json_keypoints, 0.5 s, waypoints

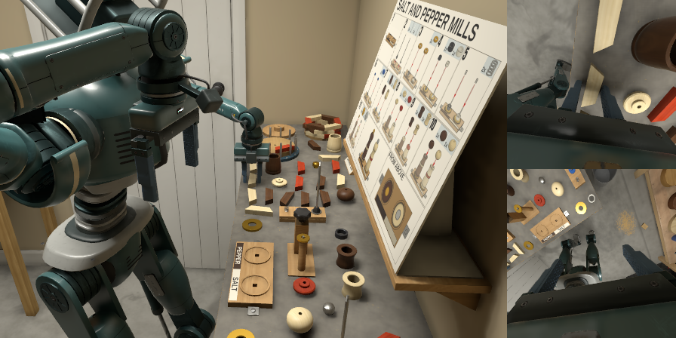R 300 -184 367, 0 0 -100, 0 -100 0, 110. L 182 449 16, 0 -1 -100, 95 30 0, 36. Base. Camera 621 -661 662, -32 83 -45, 93 36 0
{"right": {"points": [300.4, -184.5, 486.5, 300.4, -119.4, 366.5, 300.4, -249.4, 366.5]}, "left": {"points": [181.3, 449.9, 135.6, 208.5, 457.2, 15.7, 155.1, 440.4, 15.6]}, "base": [0.0, 0.0, 0.000]}

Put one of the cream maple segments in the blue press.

{"right": {"points": [300.2, -184.6, 487.2, 300.3, -119.5, 367.2, 300.3, -249.5, 367.2]}, "left": {"points": [181.1, 449.7, 135.6, 191.6, 452.8, 15.7, 172.5, 446.8, 15.5]}, "base": [0.2, -0.3, 0.000]}
